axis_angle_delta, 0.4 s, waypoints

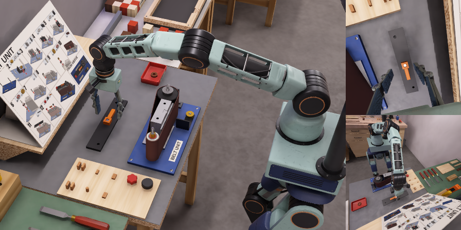R 682 -1 59, -1 0 -100, 100 1 -1, 70. Base. Camera 96 1234 1400, 19 -68 -71, -95 -30 3

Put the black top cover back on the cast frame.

position: 0.6 -0.1 -4.9; rotation: 0.17 -0.95 -0.28 0.8
base: 0.0 0.0 0.0
